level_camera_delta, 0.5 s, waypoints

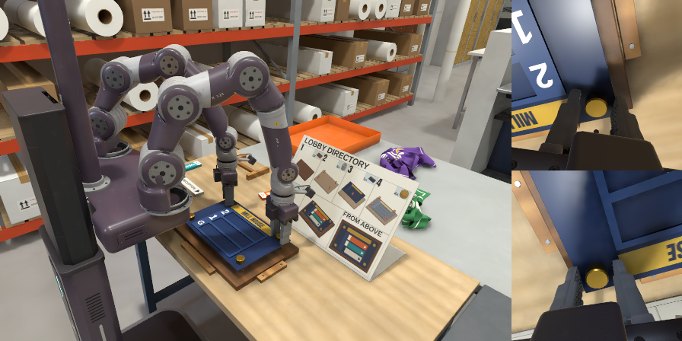R 86 650 817, 0 100 0, -54 0 84, 36. L -81 649 1011, 0 100 0, -25 0 97, 36. Base. Camera 714, 1 47 88, 100 -2 0

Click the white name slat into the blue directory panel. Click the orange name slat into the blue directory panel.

R493471518500471500529 L490475510500472500530 B500500500
